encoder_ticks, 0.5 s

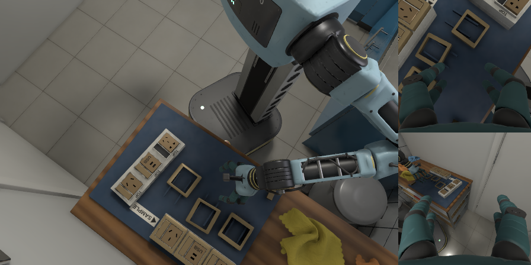R joints -10 43 53 133 -71 93 -121, 359 -299 409, 52 70 -49, 82 -57 5, 112, tips 19 -66 131, 19 66 131, -19 66 131, -19 -66 131. L joints -57 56 26 135 55 -53 80, 330 318 95, 40 -23 -89, -54 -84 -2, 69, tips 19 43 131, 19 -43 131, -19 -43 131, -19 43 131. Torso joints 735. Base. Camera 463 344 987, -15 -23 -96, -86 51 2
1930,2535,2655,3563,1240,3111,674,112,19,-66,131,19,66,131,-19,66,131,-19,-66,131,1400,2681,2344,3580,2673,1450,2958,69,19,43,131,19,-43,131,-19,-43,131,-19,43,131,735,0,0,2048

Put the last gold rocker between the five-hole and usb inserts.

1928,2533,2655,3564,1238,3111,673,112,19,-66,131,19,66,131,-19,66,131,-19,-66,131,1323,2406,2532,3429,3119,1346,2176,70,19,43,131,19,-43,131,-19,-43,131,-19,43,131,736,0,0,2048
